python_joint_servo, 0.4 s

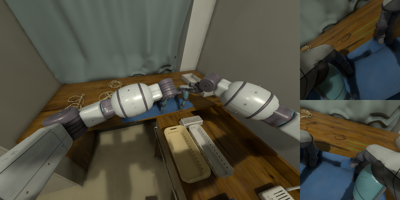R joints 74 62 -46 107 66 -59 42, 745 -295 136, -5 34 -94, 100 4 -4, 102, tips 21 -5 152, 29 120 153, 6 115 155. L joints 97 12 -77 99 32 -98 84, 727 -156 123, 0 -1 -100, -99 -14 0, 56, tips 21 -20 153, 30 -96 155, 6 -96 154. Torso joints 409. Base. Head -9 40. Camera 227 -12 610, 76 -11 -64, -15 -99 0
right.servo_j([1.289, 1.088, -0.796, 1.872, 1.154, -1.029, 0.727])
right.gripper.move(0.102)
right.move_thumb(0.021, -0.005, 0.152)
right.move_index(0.029, 0.120, 0.153)
right.move_middle(0.006, 0.115, 0.155)
left.servo_j([1.692, 0.211, -1.347, 1.726, 0.555, -1.716, 1.473])
left.gripper.move(0.056)
left.move_thumb(0.021, -0.020, 0.153)
left.move_index(0.030, -0.096, 0.155)
left.move_middle(0.006, -0.096, 0.154)
torso.move(0.409)
base.move(0.000, 0.000, 0.000)
head.move(-0.148, 0.699)

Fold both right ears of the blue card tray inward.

right.servo_j([1.278, 1.084, -0.788, 1.868, 1.174, -1.013, 0.739])
right.gripper.move(0.094)
right.move_thumb(0.022, 0.003, 0.154)
right.move_index(0.030, 0.114, 0.155)
right.move_middle(0.006, 0.114, 0.155)
left.servo_j([1.685, 0.211, -1.358, 1.718, 0.546, -1.708, 1.475])
left.gripper.move(0.057)
left.move_thumb(0.022, -0.019, 0.153)
left.move_index(0.030, -0.098, 0.155)
left.move_middle(0.006, -0.097, 0.155)
